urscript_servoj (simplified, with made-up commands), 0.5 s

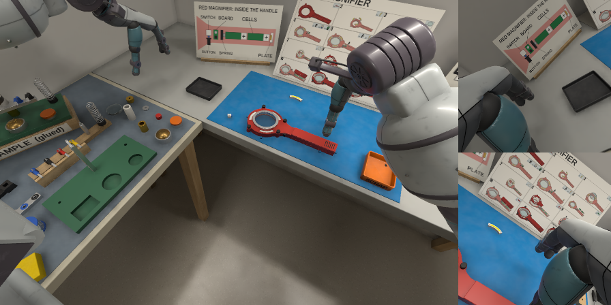R joints 79 24 -47 117 25 -106 55, 715 -21 111, 4 -1 -100, 100 -2 4, 119, tips 21 -14 152, 30 130 154, 6 130 155. L joints 95 89 -66 108 76 -56 24, 665 554 137, 0 0 -100, -100 0 0, 119, tips 21 14 152, 30 -130 154, 6 -130 154. Torso joints 421. Base. Camera 207 34 501, 53 27 -80, 46 -89 0
right: servoj([1.3865, 0.4189, -0.8270, 2.0383, 0.4383, -1.8535, 0.9534])
right: rq_move(0)
right: set_thumb([0.021, -0.014, 0.152])
right: set_index([0.030, 0.130, 0.154])
right: set_middle([0.006, 0.130, 0.155])
left: servoj([1.6662, 1.5489, -1.1590, 1.8916, 1.3203, -0.9787, 0.4151])
left: rq_move(0)
left: set_thumb([0.021, 0.014, 0.152])
left: set_index([0.030, -0.130, 0.154])
left: set_middle([0.006, -0.130, 0.154])
set_torso([0.421])
set_base([0.000, 0.000, 0.0000])

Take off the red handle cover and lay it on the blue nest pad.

right: servoj([1.4690, 0.4928, -1.0122, 2.0618, 0.5290, -1.8117, 1.1628])
set_base([0.000, 0.000, -0.0001])
